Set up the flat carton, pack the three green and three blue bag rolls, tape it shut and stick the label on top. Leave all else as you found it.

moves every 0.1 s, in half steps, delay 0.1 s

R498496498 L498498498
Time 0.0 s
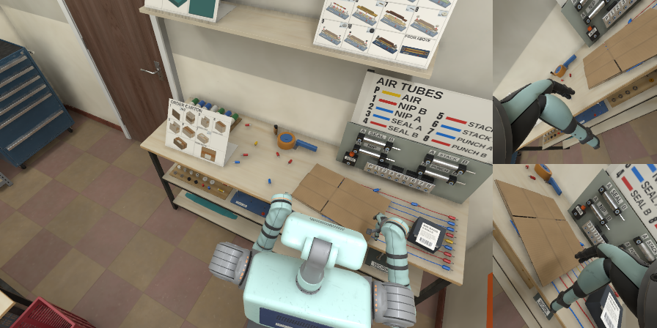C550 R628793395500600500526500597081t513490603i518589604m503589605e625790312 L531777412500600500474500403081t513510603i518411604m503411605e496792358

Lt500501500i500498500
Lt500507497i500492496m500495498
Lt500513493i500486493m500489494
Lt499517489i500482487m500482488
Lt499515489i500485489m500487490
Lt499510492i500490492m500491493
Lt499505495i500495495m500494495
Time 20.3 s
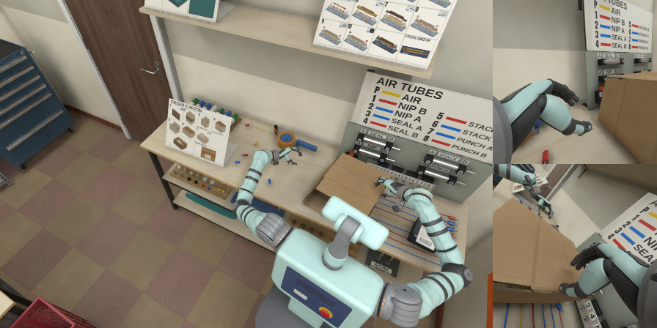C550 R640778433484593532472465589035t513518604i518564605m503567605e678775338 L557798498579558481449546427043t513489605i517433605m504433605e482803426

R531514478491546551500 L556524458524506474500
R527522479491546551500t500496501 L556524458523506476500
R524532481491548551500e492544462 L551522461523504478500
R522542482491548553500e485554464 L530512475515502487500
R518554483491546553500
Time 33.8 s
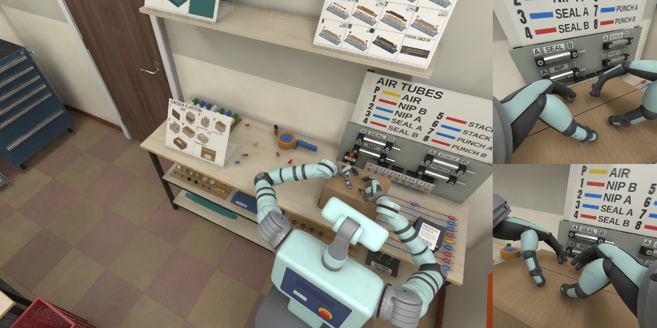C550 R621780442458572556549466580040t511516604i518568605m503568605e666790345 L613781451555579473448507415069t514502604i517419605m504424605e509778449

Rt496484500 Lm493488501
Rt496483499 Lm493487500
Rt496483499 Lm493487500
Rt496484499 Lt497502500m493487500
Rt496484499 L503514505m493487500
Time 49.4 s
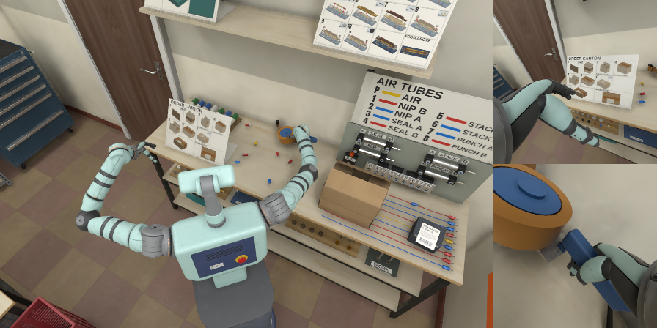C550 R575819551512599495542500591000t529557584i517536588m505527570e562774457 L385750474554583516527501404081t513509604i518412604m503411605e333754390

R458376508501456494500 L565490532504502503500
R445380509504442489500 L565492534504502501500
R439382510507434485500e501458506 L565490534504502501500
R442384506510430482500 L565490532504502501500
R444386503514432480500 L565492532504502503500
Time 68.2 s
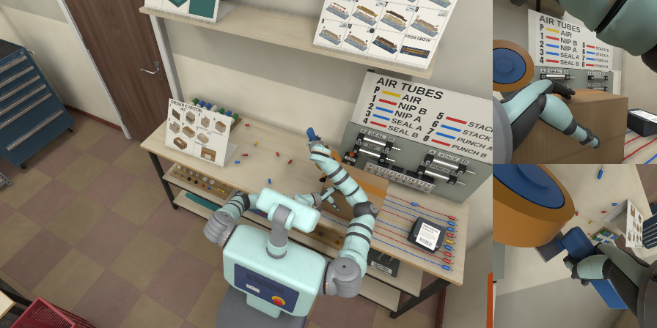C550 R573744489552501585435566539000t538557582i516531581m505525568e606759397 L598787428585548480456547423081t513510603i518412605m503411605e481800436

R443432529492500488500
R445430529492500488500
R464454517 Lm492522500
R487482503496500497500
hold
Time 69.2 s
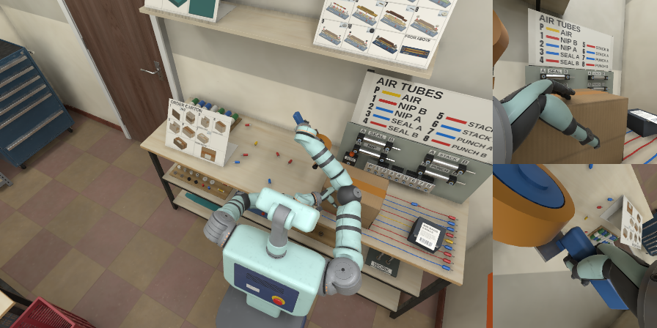C550 R560726497552501585441572536000t538557582i516531581m505525568e588741403 L598786429585549480455546423081t513510603i518412605m500416606e482799437

R511440486 L430440465495498505500m500501500e472486517
R528452473500500500500 L408446491494496509500m506485501e445474528
R546468467502500500500 L399454526493496515500m508481500e422454541
R556480467502500502500 L400462551492496519500m507485499e407438544
R559484469 L401466565492494521500e396426538
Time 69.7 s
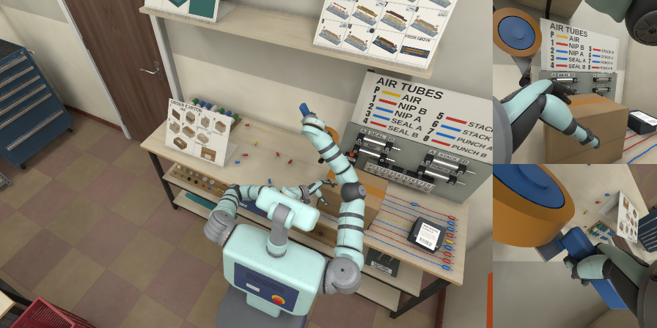C550 R566713493552500585440571537000t538557582i516531581m505525568e592735401 L578772429582553479455538419081t513510603i518412605m499418606e471792444

R558484467500500502500 L400466569494494521500e390416526
R556484465502500502500 L399464565494494521500
R557482463502502502500 L399464565491494523500
R559482463500502502500 L399464565492494521500
R559484463499500504500 L398464567492494521500
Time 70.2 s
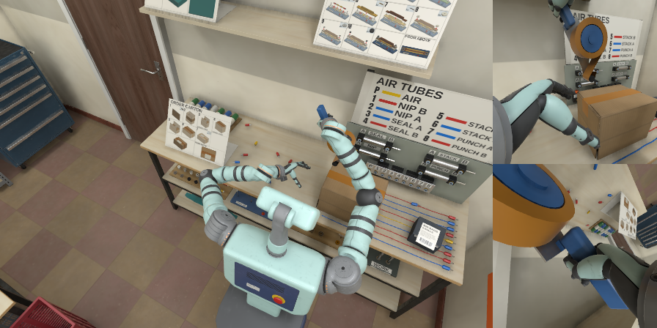C550 R580709485552499586438568538000t538557582i516531581m505525568e606738396 L553765446573565479454524415081t513510603i518412605m503411605e441770449

R558484465502500502500 L398464569492494521500
R560484465502502502500 L400464569494494521500
R558484465 L400464567494494521500e446450462
R558484465500500502500 L400464567492494521500e463462470
R552482466502500502500 L406466562492494521500
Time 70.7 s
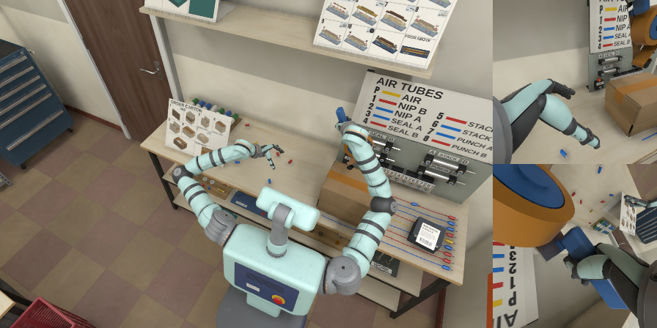C550 R598705475552499585436565540000t538557582i516531581m505525568e618739389 L522756467559577477456507410081t513510603i518412605m503411605e418751439

R533490480 L441478537
L482488510499500504500
hold
L498496498
hold
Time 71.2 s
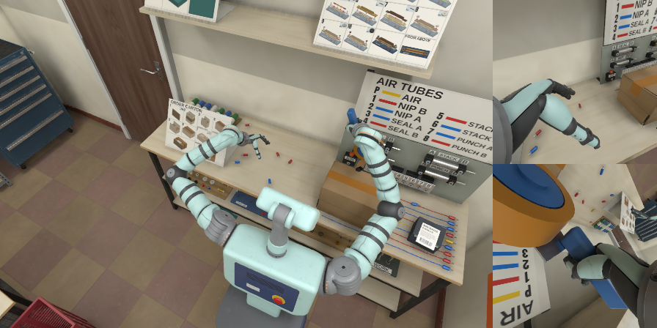C550 R605703471552499585435564541000t538557582i516531581m505525568e622740385 L509752476553581475458499409081t513510603i518412605m503411605e414746435

R499496494498500500500
R501496494 L501496494
L505498495
hold
hold
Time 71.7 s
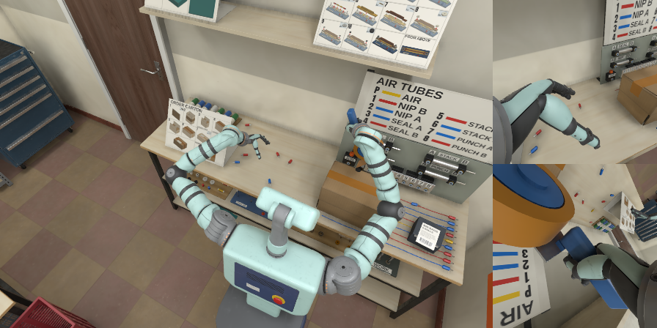C550 R605703471552499585435564541000t538557582i516531581m505525568e622740385 L509752476552581475458500409081t513510603i518412605m503411605e414746436

hold
hold
hold
B501501501
B503505509
B508512523
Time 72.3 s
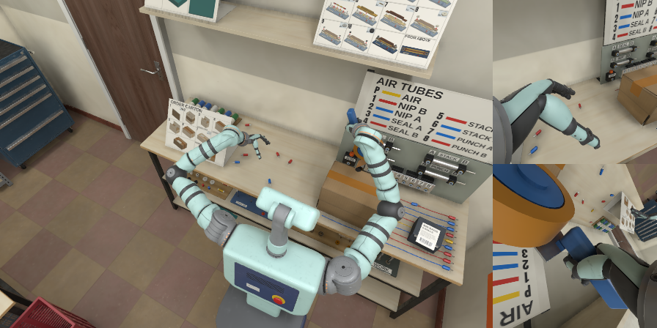C550 R605703471552499585435563541000t538557582i516531581m505525568e622740385 L509752476552582475458500409081t513510603i518412605m503411605e414746436

B513520537
B517527549
B520533558
B522537565
B523539570
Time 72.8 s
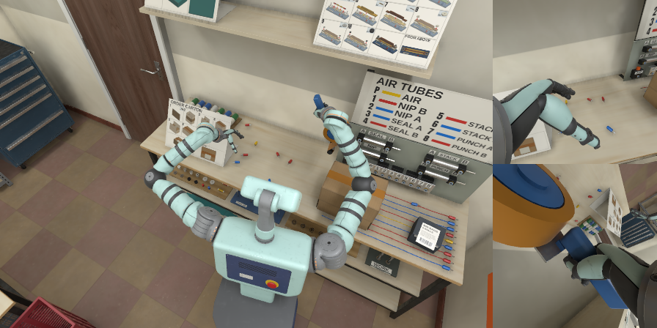C550 R570704501536499593428564528000t538557582i516531581m505525568e605740414 L475752488556582485475499403081t513510603i518412605m503411605e392746432

B524540572
B523539570
B522536565
B520532557
B516527548
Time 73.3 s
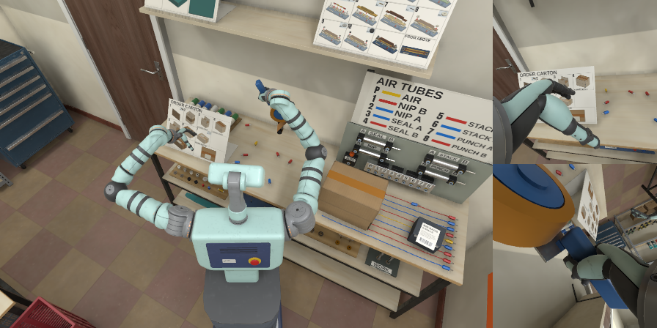C550 R514703528513499599424564510000t538557582i516531581m505525568e566740456 L425752492558581499499499400081t513510603i518412605m503411605e355746416

B512520536
B508512522
B498498495
R511496496 B490490478
B490490479
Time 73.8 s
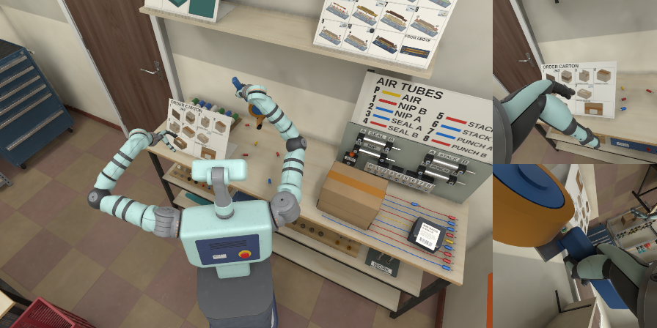C550 R490704535504499600423564503000t538557582i516531581m505525568e549740469 L405753492559581504508499400081t513510603i518412605m503411605e343746408

hold
hold
hold
hold
hold
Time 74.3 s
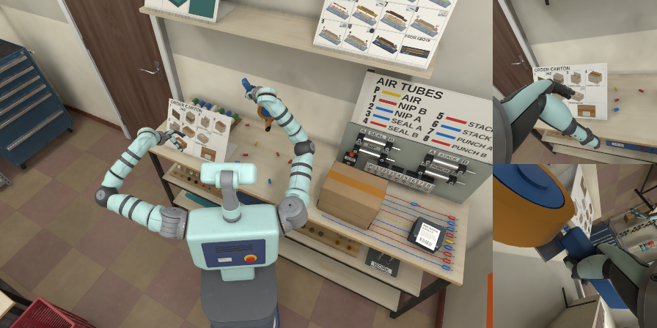C550 R499703532506499600423564505000t538557582i516531581m505525568e554740464 L412752491558581503506499400081t513510603i518412605m503411605e347746411

hold
hold
hold
hold
hold
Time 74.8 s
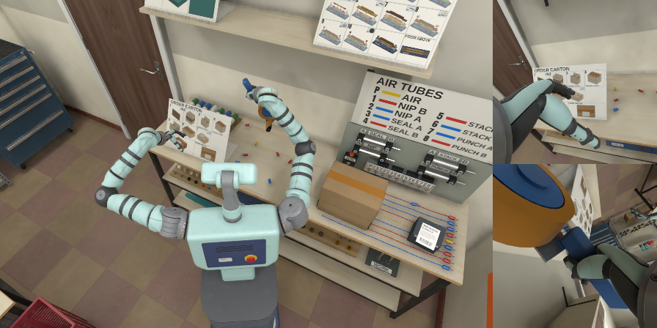C550 R499703531506499600423563506000t538557582i516531581m505525568e554740464 L412752491558582503505500400081t513510603i518412605m503411605e347746411

hold
hold
hold
hold
hold
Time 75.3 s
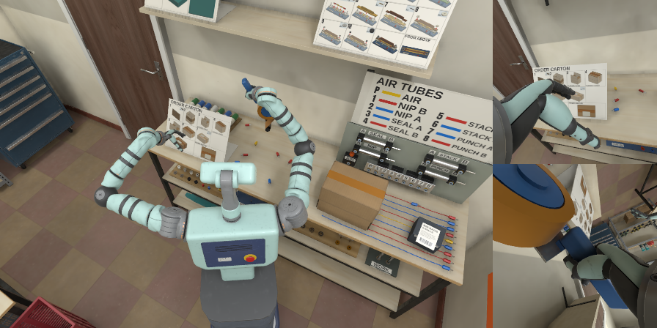C550 R499703532506499600423563505000t538557582i516531581m505525568e554740464 L412752491558581503505500400081t513510603i518412605m503411605e347746411

hold
hold
hold
R530536502496522518500
R558580508492542537500
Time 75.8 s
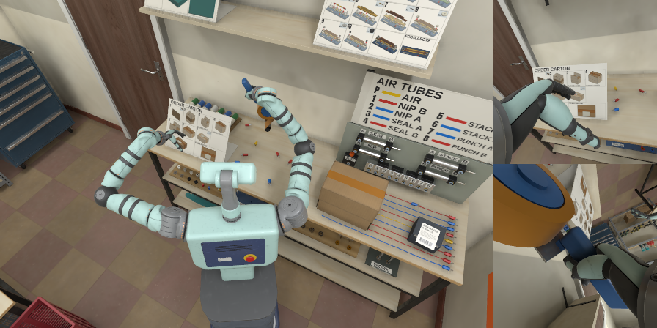C550 R499704532509499600422562507000t538557582i516531581m505525568e554740464 L412752491558581503505500400081t513510603i518412605m503411605e347746411

R569594512491548545500
R569594514491548545500e524578491
R567592514491550543500
R565590513491550543500
R565590511491550545500
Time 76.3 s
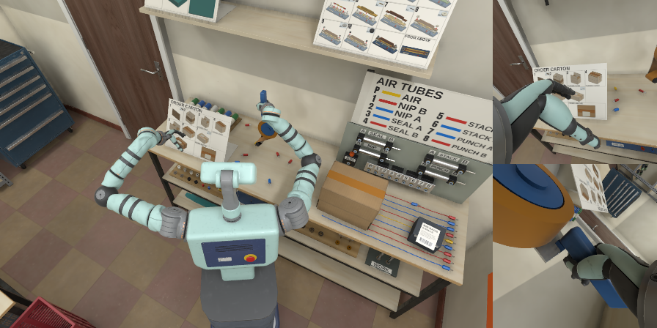C550 R519732536549519585414527543000t538557582i516531581m505525568e563760461 L412752491558581503505499400081t513510603i518412605m503411605e347746411

R567590514491550545500
R567590514491548545500
R569590514491548545500
R570590516491550545500
R570592516491550545500
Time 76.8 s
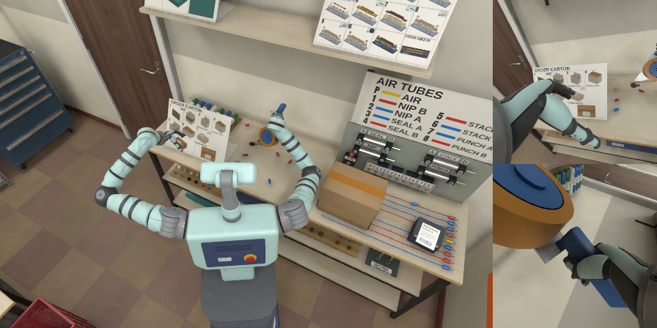C550 R539760540567551554438498579000t538557582i516531581m505525568e565777456 L412752491558581503505499400081t513510603i518412605m503411605e347746411

R569592514492550547500
R571590515492550547500
R571590515492548547500
R572590515492548547500
R574590515492548547500
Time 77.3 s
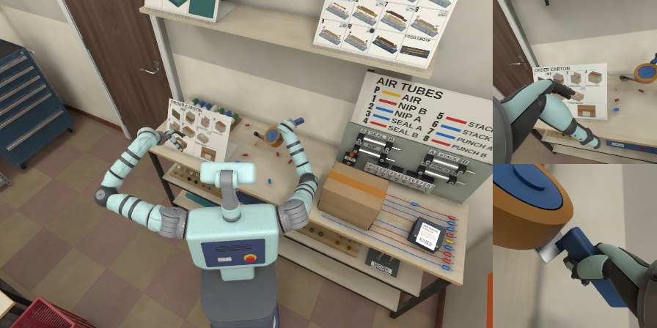C550 R558788544555581519486487598000t538557583i516531581m505525568e563788453 L412752491558581503505500400081t513510603i518412605m503411605e347746411

R573592513492548547500
R573590513492548547500
R569588512495544546500
R540572506498528528500
R510556500
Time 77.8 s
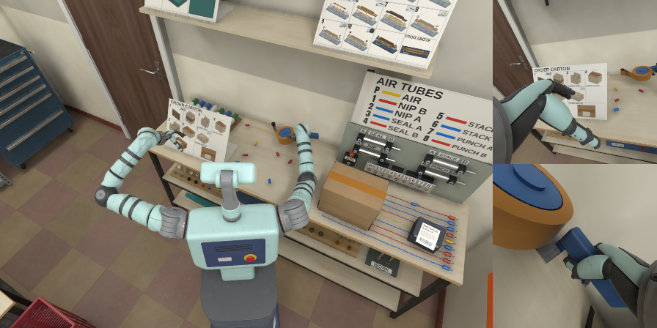C550 R576813547523597496531497595000t538557583i516531581m505525568e561787454 L412752491558582503506500400081t513510603i518412605m503411605e347746411

R498544498
R498536498
R498526498
R498516498
R499508496
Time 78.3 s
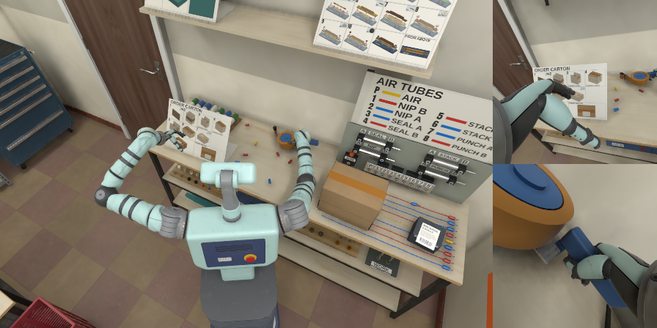C550 R577827547520598495535498594000t538557582i516531581m505526569e560789453 L412752491558581503505500400081t513510603i518412605m503411605e347746411

R499500496
hold
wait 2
R499498496500500502500t498509492i499497497m500500496
Rt500501500i500499500m500500499
Rt500499500i500501500m500501500
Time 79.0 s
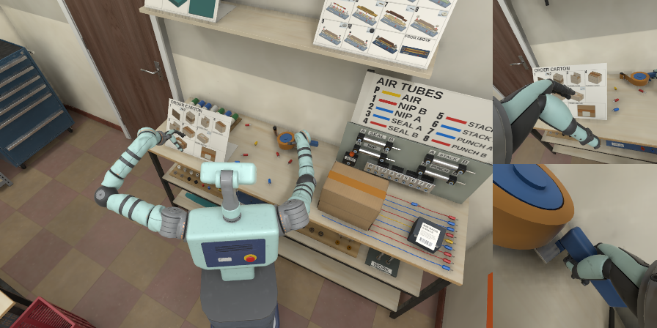C550 R577828547518598496535497594000t538557582i516531582m505526569e560790453 L412752491558581503505499400081t513510603i518412605m503411605e347746411

Rt501499500i500501501
Rt501499499i500501500m500502499
Rt501499500m500502499
Rt495477515i502517515m499516518
Rt481457520i503533520m499533527
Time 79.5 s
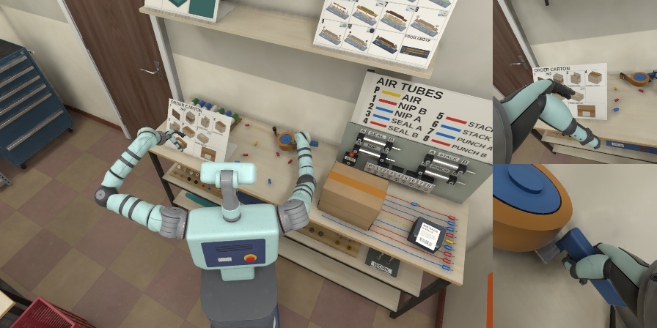C550 R577828547518598496535497594000t538554584i517535584m505528573e560790453 L412752491558581503505500400081t513510603i518412605m503411605e347746411

Rt478457518i502542518m499551529
Rt484473508i498538507m499545517
Rt489488502i498512502m501535504
Rt494495500i498496500m500512501
Rt495497500i500490500m500493500
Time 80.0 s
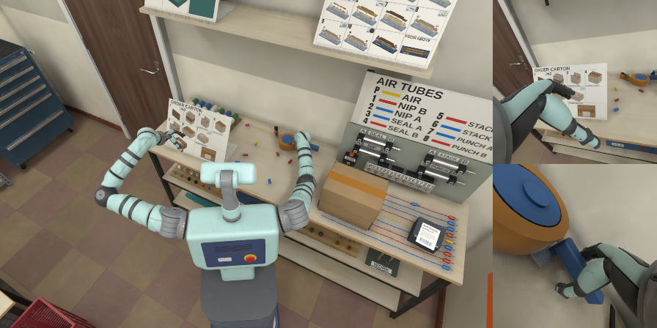C550 R577828547518598496535498594054t519512604i519580605m503578605e560789453 L412752491558581503505500400081t513510603i518412605m503411605e347746411

Rm500485501
Rm500487500
Rt499499500i500499500m500493500
hold
hold
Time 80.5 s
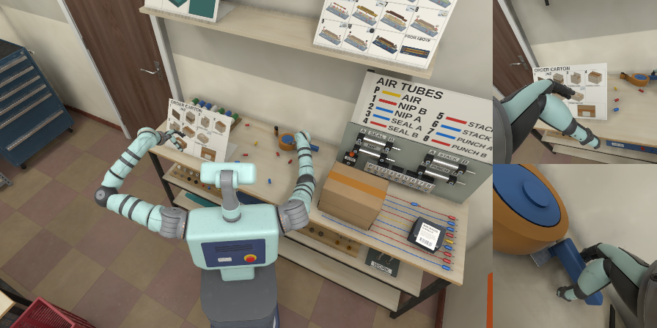C550 R577828547518598496535498594051t513509605i518571605m504572605e560789453 L412752491558581503505500400081t513510603i518412605m503411605e347746411

hold
hold
hold
hold
R499494496
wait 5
R500472498500498500500t500504500i500495500m500495500 L522518513501500496500t500491501i500505501m500506500
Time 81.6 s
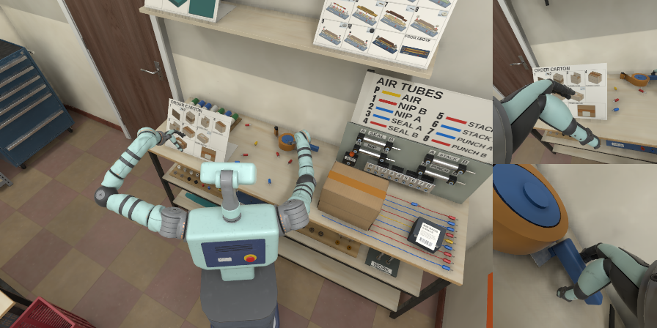C550 R577828547518598496535498594050t513508605i518571605m504571605e560790453 L412752491558581503505500400081t513510603i518412605m503411605e347746411

R500444500 L543538529501498494500t500485501i500511501m500511500
R500412500501500504500t500504500i500495500m500495500 L548544536502498492500t500485501i500511500m500513500
R504382499504502509500t500504500i500495500m500495500 L548546536502498492500t500488500i500507499m500512500
R509370494516504522500t500504500i500495500m500496500 L548546532502496492500t499488500i500507499m500512500
R514368491525506536500t500504500e526474501 L548544532502496492500t499488500i500511500m500512500
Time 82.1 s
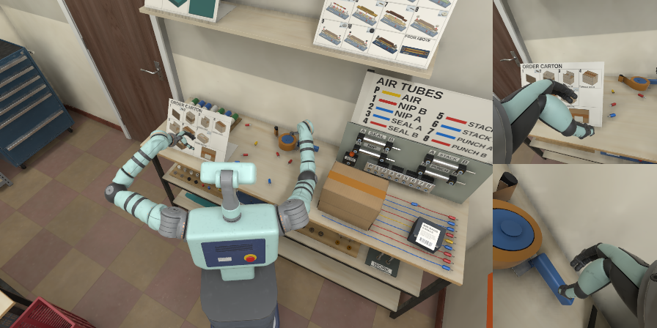C550 R577806548512599499535496594039t513513605i518564605m504564605e561785455 L423763500563578504507499400056t513494605i518424605m503425605e351754420

R511370484526502540500 L548544532502498492500t500494500i500512500m500511500
R505370476527498538500t501514497i500491498m500495498 L550544535502498492500t500496500i500510500m500505500
R494374468523496535500t500502500i500498500m500499500 L548544536504498493500t500497500m500504500
R486378458520492533500i500502500 L542542533504496493500t501491498i500505499m500503499
R478384448516488530500i500505501 L525526517t500499500i500501500m500502500
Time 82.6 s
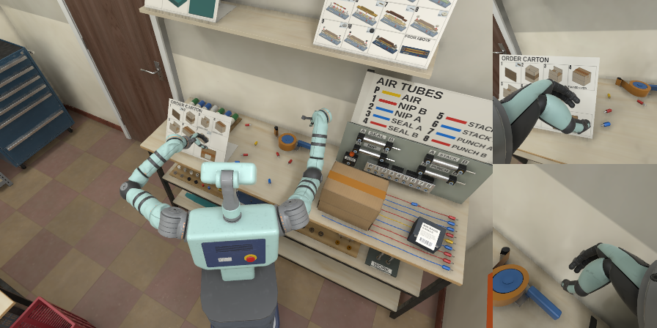C550 R577771543477595523537487592025t513522604i518557605m504560605e567780455 L437776510568573506508500400034t512484605i518438605m503437605e359766431

R472388439515486528500 Lt501494499i500505499m500502500
R465394430511484525500 Lt500503501i500499501m500500501
R459402422506480522500t500499500 L498496498500500500500i500499500
R456412417503478517500e521470498
R455420413501478515500e571470472
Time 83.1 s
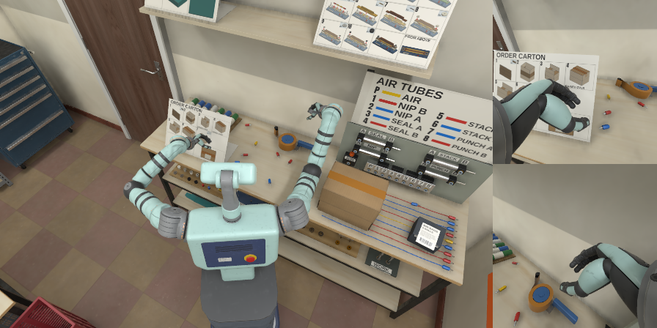C550 R566743525453584528526483595031t513517605i518561605m504561605e565774457 L439778512569572507509500400030t513482605i518439605m503438605e362769433

R450434404496476511500e591466453 Li500499500
R448446397492474511500
R445452393488474508500
R441464392485474505500e560456455
R441476390483476503500e550456457
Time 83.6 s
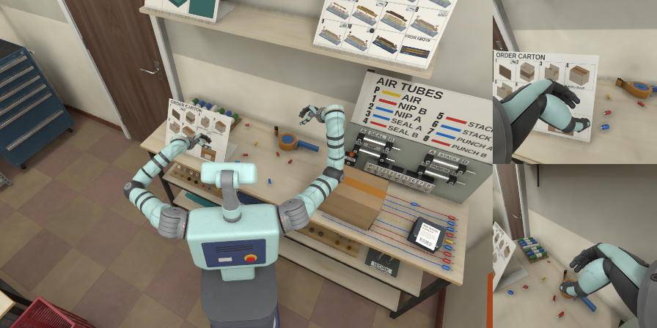C550 R553728500443581515509488599032t513517605i518561605m504561605e586764446 L439778512569572507509500400032t513483605i518439605m503438606e362769433

R448486395482478500500e541458457
R471492433486486499500
R491496476
hold
hold
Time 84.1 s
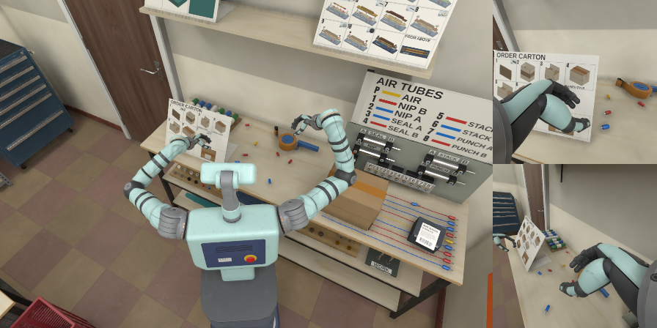C550 R543725479443582497495500600032t513517605i518561605m504561605e596756437 L439778512569572507509500400032t513483605i518438605m503438606e362769433

hold
hold
R499494496
R497494495 L496496497
hold
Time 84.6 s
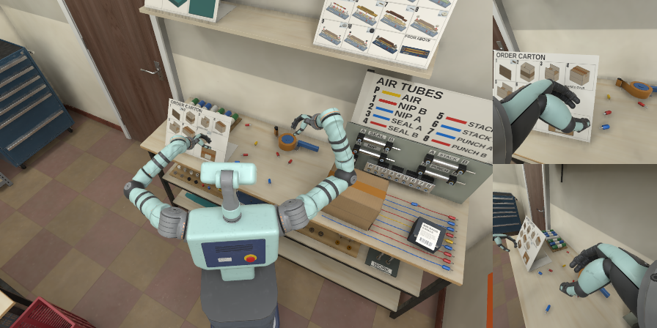C550 R543725479442582497494500600032t513517605i518561605m504561605e596755437 L439778512569572507509500400032t513483605i518438605m503438606e362769433

hold
R500498498
hold
B499498497
B496491487
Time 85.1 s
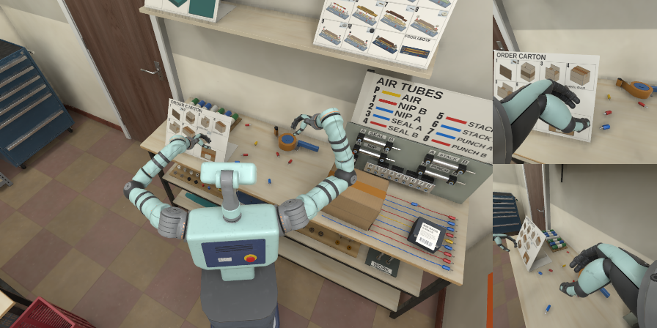C550 R543725479443582497494500600032t513517605i518561605m504561605e596755437 L439778512569572507509500400032t513483605i518438605m503438606e362769433

B492481474
B488472461
B484464449
B481458440
B478454433
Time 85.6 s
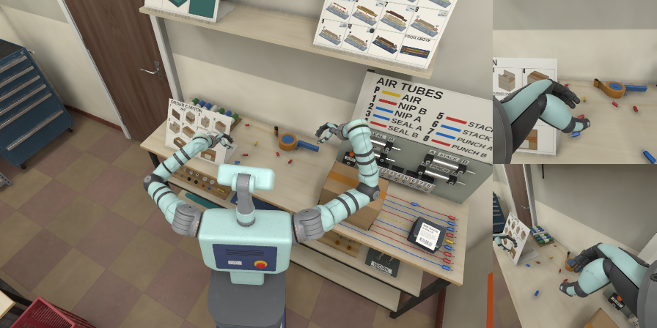C550 R572725463443582505509500600032t513517605i518561605m504561605e616756417 L474779510569572497495500400032t513483605i518438605m503438606e383769442

B477451429
B477450428
B477451429
B478454434
B480459441
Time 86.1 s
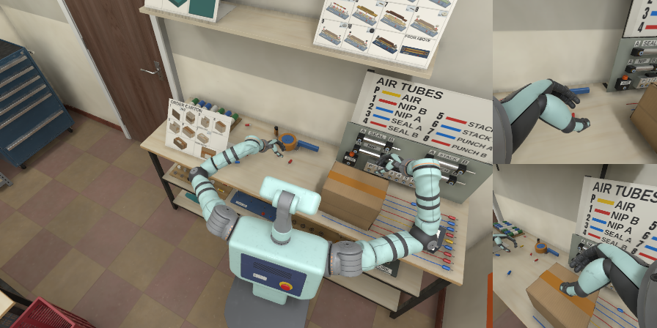C550 R622725420446582520535500594032t513517605i518561605m504561605e650755365 L540778492565572478468500405032t513483605i518438605m503438606e432769451

B484465450
B488473461
B492482475
B497492489
hold
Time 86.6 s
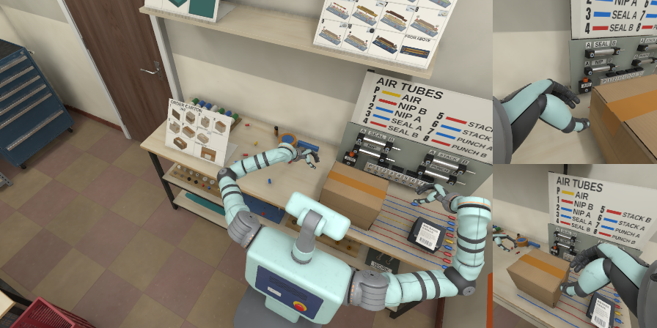C550 R643725391450582528549500587032t513517605i518561605m504561605e664755328 L573778474561573469454500411032t513483605i518438605m503438606e464769450

hold
hold
hold
hold
hold
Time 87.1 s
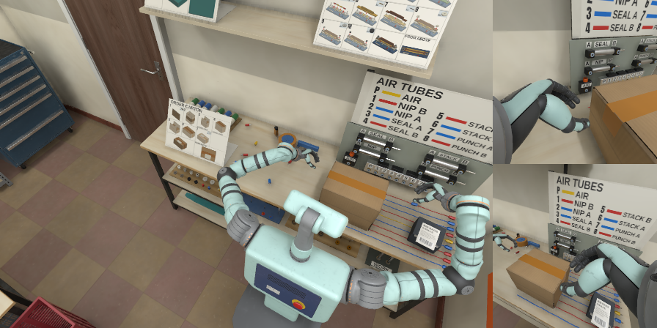C550 R643725392450582528549500587032t513517605i518561605m504561605e664755327 L573778475562572468454500411032t513483605i518438605m503438606e466769450

hold
hold
R513538525502502502500 L500498500
R529580547503502505500e484594546 L502498498
R536594554505502507500e472610556 L506500499
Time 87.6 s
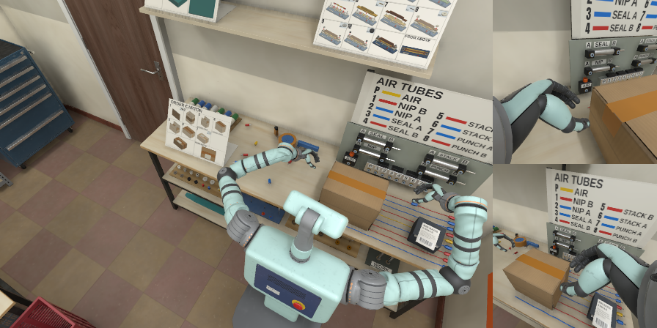C550 R645731396449581529549500587032t513517605i518561605m504561605e664759329 L573778475562572469454500411032t513483605i518438605m503438606e466769450

R537594557505504507500e462604555 L506498499
R535594556503506505500e452598555
R531594555503504505500e441590557 L496496497
R531592555503504505500e433580560
R533592556503504505500e428570563
